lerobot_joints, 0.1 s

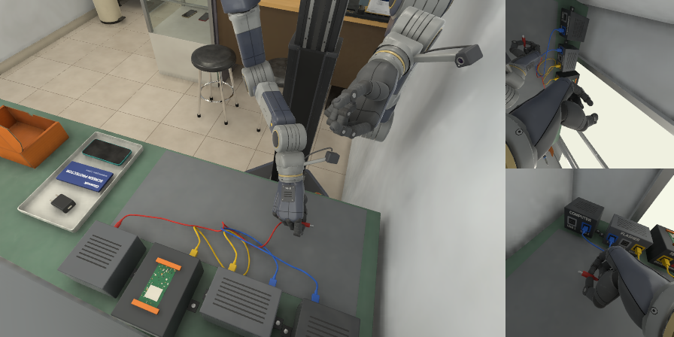R joints -83 17 50 82 -18 -51 42, 441 118 49, 0 37 -93, 100 1 1, 0, tips 17 37 105, 19 56 107, 7 46 61, -10 43 54, -22 43 50. L joints 6 17 -11 140 19 -86 156, 463 109 442, 78 -55 28, -41 -11 91, 8, tips 15 -30 124, 16 -64 125, 6 -44 74, -10 -41 66, -21 -40 59. Torso joints 653. Base. Camera 802 85 706, -59 -18 -78, -33 94 3
{"right_j1.pos": -82.7, "right_j2.pos": 16.7, "right_j3.pos": 50.1, "right_j4.pos": 82.1, "right_j5.pos": -18.4, "right_j6.pos": -50.8, "right_j7.pos": 41.6, "right_grip.pos": 0, "right_thumb_x.pos": 17.5, "right_thumb_y.pos": 36.7, "right_thumb_z.pos": 105.4, "right_index_x.pos": 18.7, "right_index_y.pos": 55.6, "right_index_z.pos": 107.5, "right_middle_x.pos": 6.6, "right_middle_y.pos": 45.8, "right_middle_z.pos": 60.9, "right_ring_x.pos": -10.5, "right_ring_y.pos": 43.3, "right_ring_z.pos": 54.5, "right_little_x.pos": -22.4, "right_little_y.pos": 42.7, "right_little_z.pos": 49.9, "left_j1.pos": 6.0, "left_j2.pos": 17.3, "left_j3.pos": -10.8, "left_j4.pos": 140.2, "left_j5.pos": 19.1, "left_j6.pos": -86.1, "left_j7.pos": 156.1, "left_grip.pos": 9, "left_thumb_x.pos": 14.6, "left_thumb_y.pos": -30.5, "left_thumb_z.pos": 124.1, "left_index_x.pos": 15.5, "left_index_y.pos": -63.7, "left_index_z.pos": 125.3, "left_middle_x.pos": 5.8, "left_middle_y.pos": -43.7, "left_middle_z.pos": 74.1, "left_ring_x.pos": -10.3, "left_ring_y.pos": -40.5, "left_ring_z.pos": 66.4, "left_little_x.pos": -21.3, "left_little_y.pos": -39.6, "left_little_z.pos": 59.1, "t1.pos": 653.1, "forward.pos": 0.0, "left.pos": 0.0, "turn_left.pos": 0.0}

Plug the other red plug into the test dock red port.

{"right_j1.pos": -85.8, "right_j2.pos": 14.2, "right_j3.pos": 51.7, "right_j4.pos": 86.6, "right_j5.pos": -24.1, "right_j6.pos": -54.7, "right_j7.pos": 52.6, "right_grip.pos": 0, "right_thumb_x.pos": 20.5, "right_thumb_y.pos": 56.7, "right_thumb_z.pos": 91.5, "right_index_x.pos": 23.7, "right_index_y.pos": 35.6, "right_index_z.pos": 92.5, "right_middle_x.pos": 6.6, "right_middle_y.pos": 45.8, "right_middle_z.pos": 61.3, "right_ring_x.pos": -10.4, "right_ring_y.pos": 43.3, "right_ring_z.pos": 55.6, "right_little_x.pos": -21.4, "right_little_y.pos": 41.7, "right_little_z.pos": 50.9, "left_j1.pos": 6.0, "left_j2.pos": 17.2, "left_j3.pos": -10.8, "left_j4.pos": 140.2, "left_j5.pos": 19.0, "left_j6.pos": -86.1, "left_j7.pos": 156.2, "left_grip.pos": 9, "left_thumb_x.pos": 14.7, "left_thumb_y.pos": -30.4, "left_thumb_z.pos": 124.1, "left_index_x.pos": 15.4, "left_index_y.pos": -63.3, "left_index_z.pos": 125.2, "left_middle_x.pos": 5.7, "left_middle_y.pos": -43.8, "left_middle_z.pos": 74.2, "left_ring_x.pos": -10.3, "left_ring_y.pos": -40.5, "left_ring_z.pos": 66.5, "left_little_x.pos": -21.0, "left_little_y.pos": -39.6, "left_little_z.pos": 59.1, "t1.pos": 653.2, "forward.pos": 0.1, "left.pos": 0.0, "turn_left.pos": 0.0}
